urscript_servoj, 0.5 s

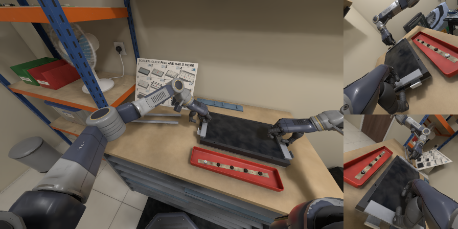R joints 84 80 -74 60 117 -98 -86, 410 -494 68, 5 10 -99, 40 91 11, 18, tips 17 24 106, 17 70 107, 6 44 74, -10 40 66, -21 39 60. L joints -5 84 -78 42 116 -69 -64, 529 -166 69, 0 -14 -99, 24 96 -13, 18, tips 17 -24 106, 17 -70 107, 6 -43 74, -10 -40 66, -21 -39 59. Torso joints 495. Base. Camera 116 -6 516, 73 -2 -68, -3 -100 0
servoj([1.4638, 1.4048, -1.2960, 1.0446, 2.0451, -1.7059, -1.5076]) # right
rq_move(208) # right
set_thumb([0.017, 0.024, 0.106]) # right
set_index([0.017, 0.070, 0.107]) # right
set_middle([0.006, 0.044, 0.074]) # right
set_ring([-0.010, 0.040, 0.066]) # right
set_little([-0.021, 0.039, 0.060]) # right
servoj([-0.0937, 1.4747, -1.3618, 0.7405, 2.0191, -1.2095, -1.1105]) # left
rq_move(206) # left
set_thumb([0.017, -0.024, 0.106]) # left
set_index([0.017, -0.070, 0.107]) # left
set_middle([0.006, -0.043, 0.074]) # left
set_ring([-0.010, -0.040, 0.066]) # left
set_little([-0.021, -0.039, 0.059]) # left
set_torso([0.495])
set_base([0.000, 0.000, 0.0000])

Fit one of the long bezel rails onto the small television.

servoj([1.4256, 1.4262, -1.3740, 1.4089, 1.9332, -1.3461, -0.9615]) # right
rq_move(207) # right
set_thumb([0.017, 0.024, 0.107]) # right
set_index([0.017, 0.070, 0.108]) # right
set_middle([0.006, 0.044, 0.075]) # right
set_ring([-0.010, 0.040, 0.065]) # right
set_little([-0.021, 0.039, 0.059]) # right
servoj([0.1641, 1.5320, -1.4922, 1.0137, 1.9023, -1.0542, -0.7175]) # left
set_thumb([0.017, -0.023, 0.106]) # left
set_index([0.017, -0.070, 0.108]) # left
set_middle([0.006, -0.043, 0.075]) # left
set_little([-0.021, -0.039, 0.060]) # left
set_base([0.000, 0.000, -0.0004])
